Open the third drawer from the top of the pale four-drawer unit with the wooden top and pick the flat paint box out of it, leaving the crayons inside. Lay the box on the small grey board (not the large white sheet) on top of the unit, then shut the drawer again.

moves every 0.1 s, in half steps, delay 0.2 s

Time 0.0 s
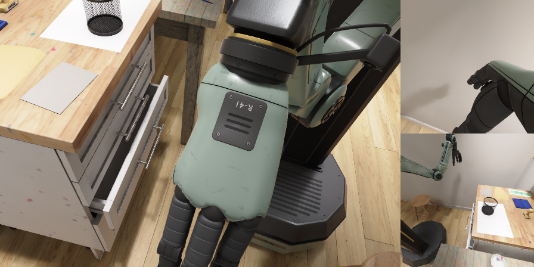C552 R516578279500600500466500406115t519487648i527625649m505626650r484626645e561589343

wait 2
Ri501500500m501500500r500488501
Ri502500500m502500500r500451492
Ri503500500m502500500r502430465
Rm502500500r503440438
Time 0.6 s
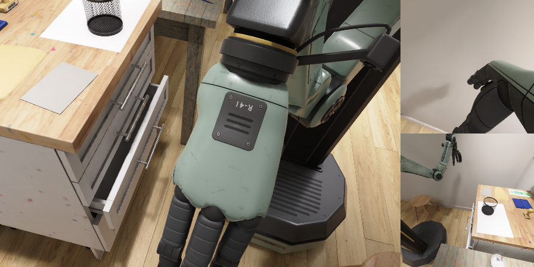C552 R516578279500600500466500406115t519487648i527625649m505626650r484624646e561589343

Rr504471444
hold
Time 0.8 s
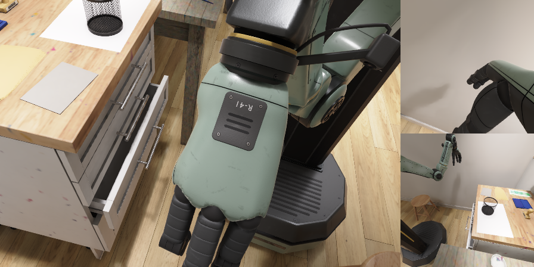C552 R516578279500600500466500406115t519487648i529625649m507626650r483577636e561589343

Rr500500491
Ri500499500r500500498
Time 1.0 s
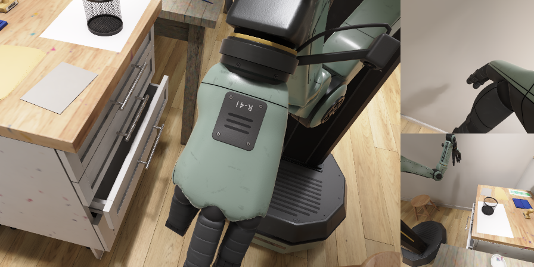C552 R516578279500600500466500406115t519487647i530625649m508626650r487549589e561589343

R500506504499504502500t500504501i500494501m500496500
R497518512494508506500t500507501i500491501m500493500
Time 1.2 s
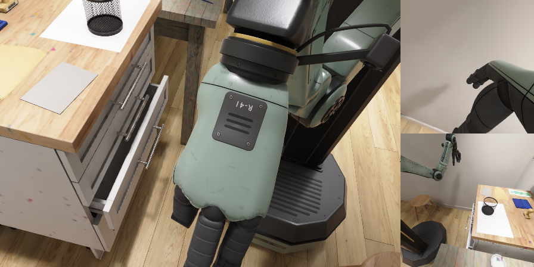C552 R516578279500600500466500406115t519487647i530625649m508626650r487548581e561589343

R495530520492512509500t500510501i500489500m500490500
R493540526490518513500t500510500i500489500m500489500
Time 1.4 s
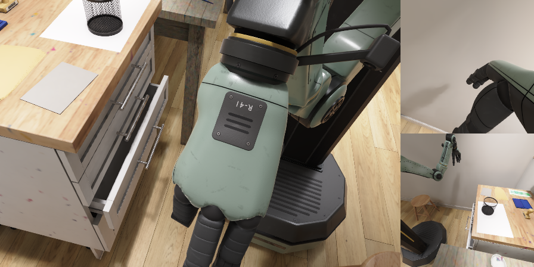C552 R516579279500600500465500406115t519488648i530623650m508625650r487548580e561590343

R493548531489522514500t500510500i500490500m500489500
R493556535490524517500t500510500i500490500m500489500
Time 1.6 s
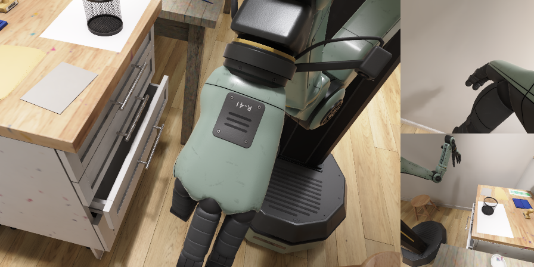C552 R515582281496600497461495408104t520494649i530615650m508619650r487548580e564595346

R491562541490526517500t500511500i500489500m500489500
R492568544490528517500t500512500i501489500m500489500
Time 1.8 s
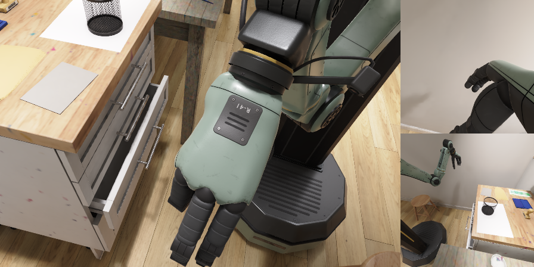C552 R514587284490599493454489412090t520501649i530608650m508612650r487548580e568602351

R490570548490528517500t500511500i501489500m500489500
R490574550491528518500t500510500i500489500m500489500
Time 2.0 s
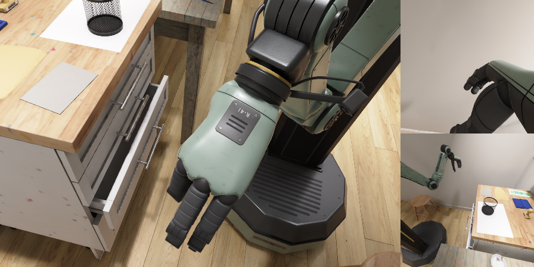C552 R513594289483598490446482418077t520507649i530602650m508605650r487548580e575610357

R489576552491530518500t500510500i500495500m500489500
R489580552491532518500t500509500i500495500m500495500
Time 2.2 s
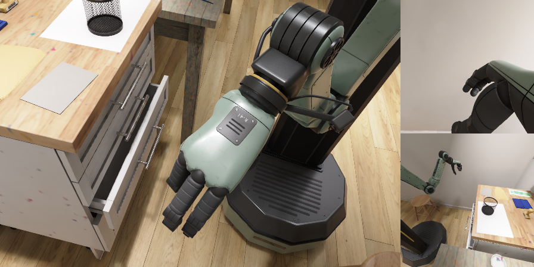C552 R512602294475596488439475425063t520514649i531595650m508598650r487548580e584618364

R488582554493532519500t500502500m500496500
R489584557493532519500t500503500
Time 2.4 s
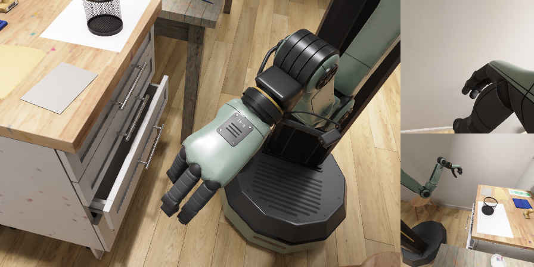C552 R510610300468594488432468433051t520520649i531589650m508591650r487548580e593624372

R488584558494532517500i500498500m500497500r500500499
R487586560495530516500t500507499i499496499m500495499r500500497
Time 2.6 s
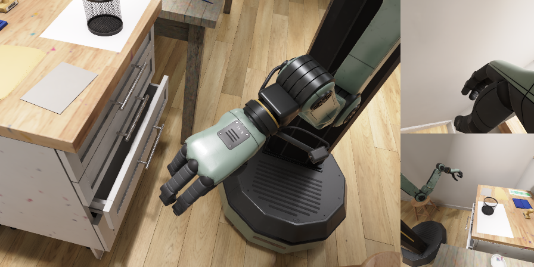C552 R508619306460591490427462443045t520524649i531587650m508589650r487548580e603628379

R487586560495530516500t500501500i499500500m500499500r499500500
R489586561495530516500i500502500m500501500r500500501
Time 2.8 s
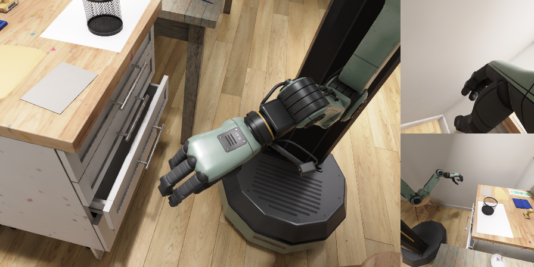C552 R507628313453588493424455453043t520525649i531586650m508587650r487548580e611630387

R489586561496530514500
R489586561494528513500
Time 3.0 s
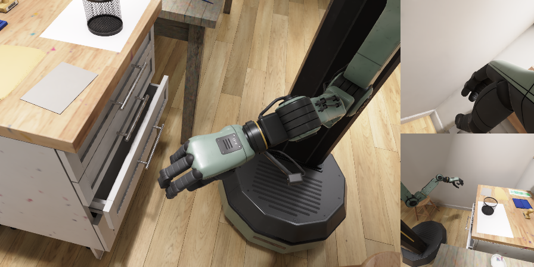C552 R505639321446584498421449466038t520527648i530585650m508585650r486548579e619631395

R489584564495526511500
R489584564497526512500
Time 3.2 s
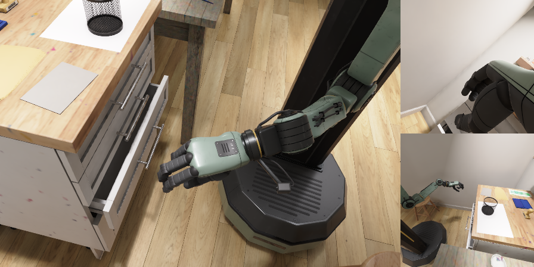C552 R504646327443582502421445473041t520526649i531587650m508586650r487548580e621632396

R491582565497526512500
R493580566495524511500
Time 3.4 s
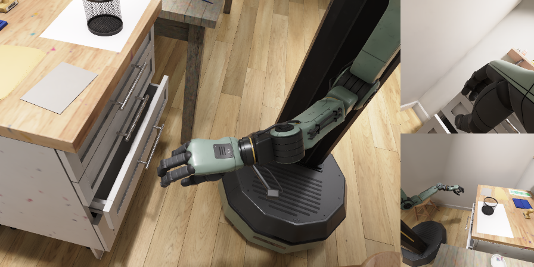C552 R503658336439579507421440484042t520526649i531587650m508586650r487548580e625632400

R496578568497520510500
R498576569497518510500
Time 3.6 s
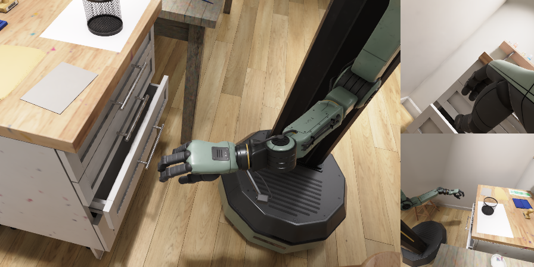C552 R502665341436576511423437490042t520526649i531587650m508586650r487548580e625632400

R501572568497518510500
R503568568497516510500
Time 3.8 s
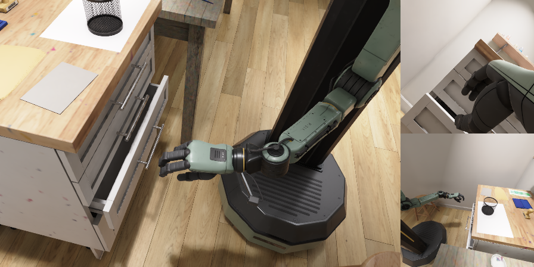C552 R501673349435574514425434497042t520526649i531587650m508586650r487548580e626631401

R506564567495514509500
R509560566494512506500
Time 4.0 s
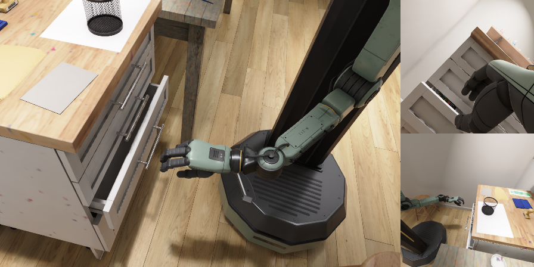C552 R501682357433572518427431503042t520526649i531587650m508586650r487548580e626631400

R513554564495508504500
R516548561495506504500
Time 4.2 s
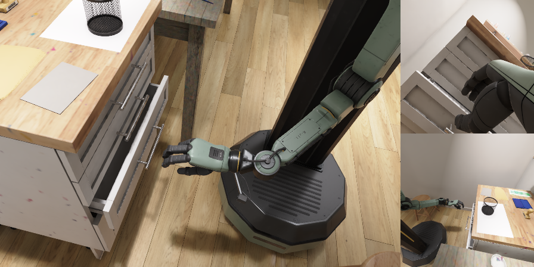C552 R502689365431570520430429508042t520526649i531587650m508586650r487548580e626631400

R520540559495504501500
R521530555494502499500
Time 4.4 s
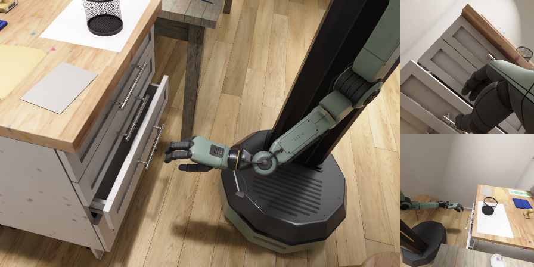C552 R503695372431569520432428511042t520526649i531587650m508586650r487548580e626631400

R521522546494500499500
R520518536496500500500
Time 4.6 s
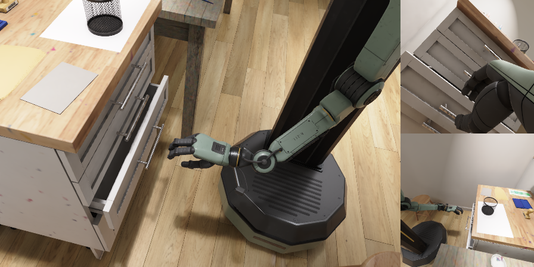C552 R506700380430569519432428515042t520526649i531587650m508586650r487548580e629631401

R513510522
R505504510
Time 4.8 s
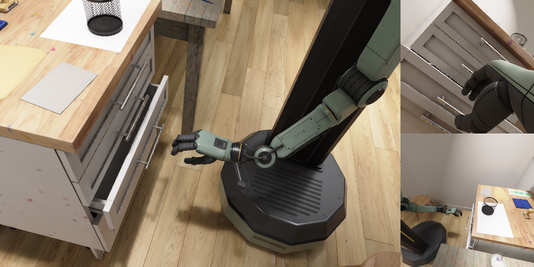C552 R508702384431570518432428516042t520526649i531587650m508586650r487548580e631631402

R501500503500500500500
hold
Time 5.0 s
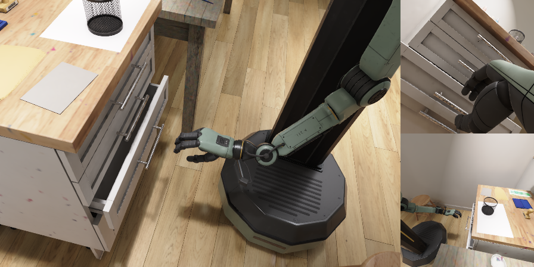C552 R510704386431570517432428516042t520526649i531587650m508586650r487548580e632631402

Rt500501500
R489502503t500504500i500496500m500496500
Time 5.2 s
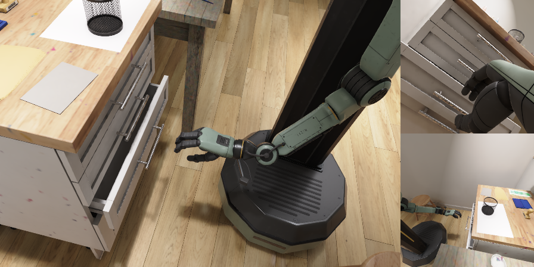C552 R510704387431570517432428516042t520526649i531587650m508586650r487548580e633631402

R474506505499500497500t500505500i500495500m500495500
R452510510499498495500t500505500i500495500
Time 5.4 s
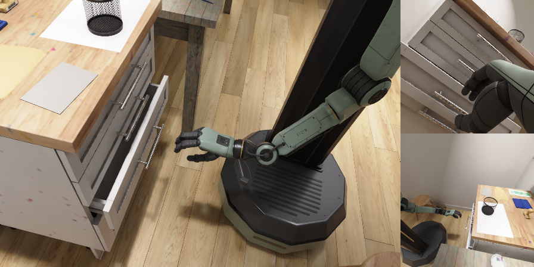C552 R510704387431570517432428516041t520526649i531587650m508586650r487548580e633631402

R431514514499498495500t500504500i500495500m500496500
R422520516499498495500t500506498i500497499m500497499r500500499
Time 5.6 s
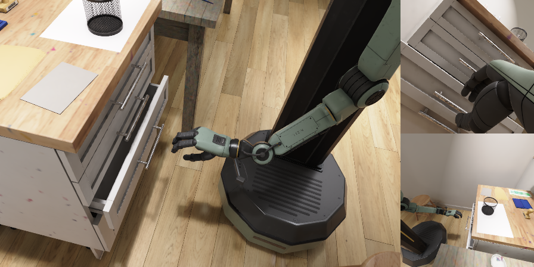C552 R506705387431571517431429516034t520530649i531583650m508582650r487548580e630631401

R424526517499498495500t500501500i500499500m500499500r499500500
R434530516t500503500i500498500m500499500
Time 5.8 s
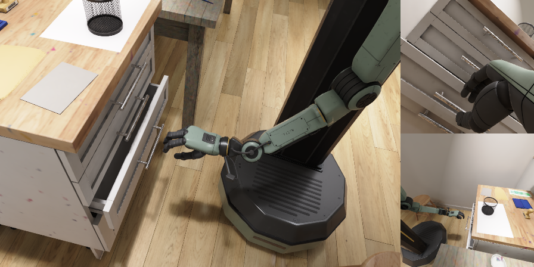C552 R498706389432572516430431516029t520532649i531580650m508581650r487548580e624632398

R449534511499500497500t500508498i499495499m500496499r500501497
R463532508t500499500i499500500m501500500r501500500
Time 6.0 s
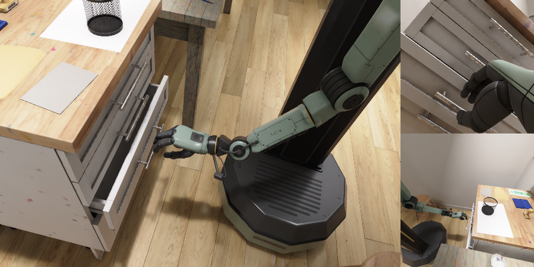C552 R489710391434573515428432516026t520534648i531580650m508580649r486548580e615631396

R474526505i500501501
R485518502i501503501m500502501
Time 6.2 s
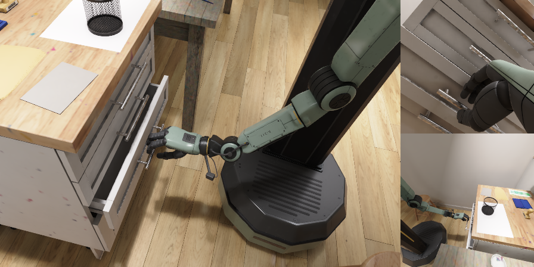C552 R484714392434574514428433516019t520539647i530577649m508578649r486549578e605630395

hold
hold
